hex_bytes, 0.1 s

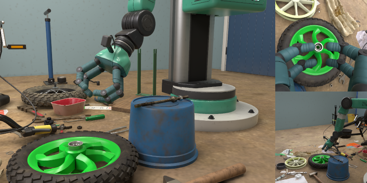R -118 132 627, -48 74 -47, -86 -29 42, 19, tips 18 -18 130, 18 17 130, -18 17 130, -18 -17 130. Camera 330, 0 18 98, 100 0 0

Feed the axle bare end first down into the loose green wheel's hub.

7D97C97677EF7DC645D8E800800800800800800800800800800800800
